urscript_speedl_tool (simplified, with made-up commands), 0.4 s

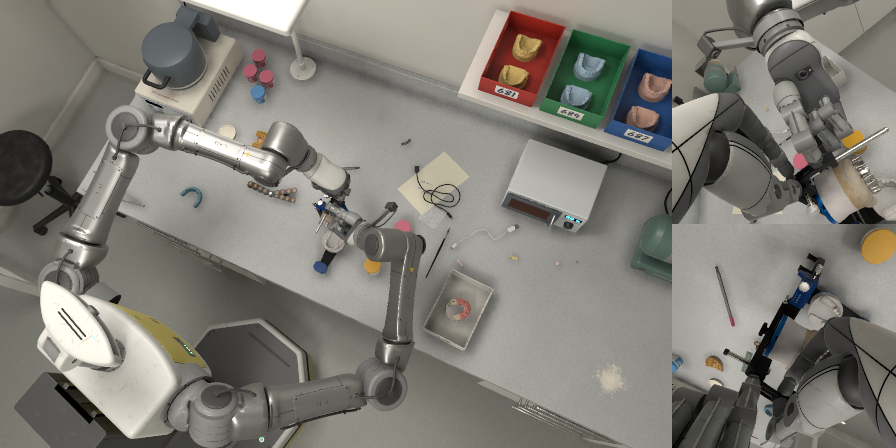R -179 1333 476, -78 5 62, 4 100 -3, 0, tips 18 41 122, 19 60 124, 7 49 67, -11 47 60. L -161 1320 506, 1 100 4, -90 -1 44, 0, tips 17 -39 133, 17 -61 135, 7 -47 77, -11 -43 69. Base. Camera 1599, -11 95 31, 99 12 0

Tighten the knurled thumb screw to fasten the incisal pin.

right: speedl(in_tool([0.000, 0.000, -0.001, 0.00, 0.00, 0.00]), a=5)
right: rq_move(255)
right: set_thumb([0.000, 0.000, 0.000])
right: set_index([0.000, 0.000, 0.000])
right: set_middle([0.000, 0.000, 0.000])
right: set_ring([0.000, 0.000, 0.000])
left: speedl(in_tool([0.005, -0.002, 0.000, 0.03, 0.02, 1.17]), a=5)
left: rq_move(255)
left: set_thumb([-0.002, 0.028, 0.008])
left: set_index([-0.004, -0.030, 0.012])
left: set_middle([0.000, -0.001, 0.004])
left: set_ring([0.000, 0.000, 0.002])
set_base([0.000, 0.000, 0.000])
